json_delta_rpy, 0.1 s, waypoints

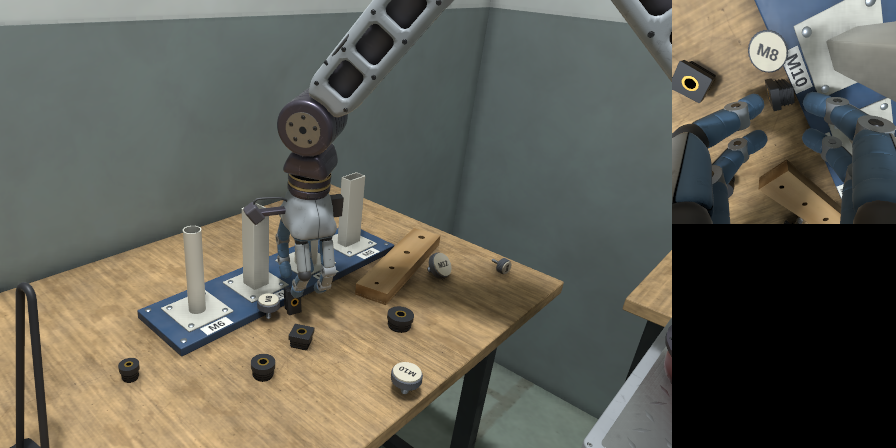R 837 190 816, 8 -4 -100, 92 -39 9, 33, tips 18 -24 146, 18 25 147, -18 25 147, -18 -24 146. Base. Camera 318 695 1261, 60 -67 -44, -72 -69 6

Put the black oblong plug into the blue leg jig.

{"arm": {"position": {"x": 0.0, "y": 0.0, "z": -14.0}, "rotation": {"roll": 0.0, "pitch": 0.1, "yaw": 1.0}, "grip": 0.25, "thumb": {"thumb_x": 0.0, "thumb_y": 0.1, "thumb_z": 0.0}, "index": {"index_x": 0.0, "index_y": -1.4, "index_z": 0.0}, "middle": {"middle_x": 0.0, "middle_y": -1.4, "middle_z": 0.0}, "ring": {"ring_x": 0.0, "ring_y": 0.1, "ring_z": 0.0}}, "base": {"forward": -0.2, "left": 0.0, "turn_left": 0.0}}
